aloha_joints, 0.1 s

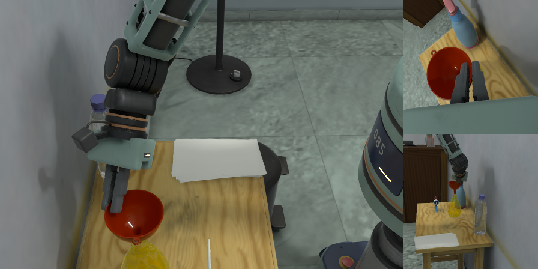R joints 1 54 -2 96 76 44 55, 658 129 212, 23 65 -73, 88 -47 -13, 5. Torso joints 168. Camera 551 514 748, -6 -72 -69, -100 9 0
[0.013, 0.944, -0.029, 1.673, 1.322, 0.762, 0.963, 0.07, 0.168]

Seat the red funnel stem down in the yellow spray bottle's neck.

[0.016, 0.968, -0.026, 1.667, 1.334, 0.753, 0.965, 0.05, 0.168]
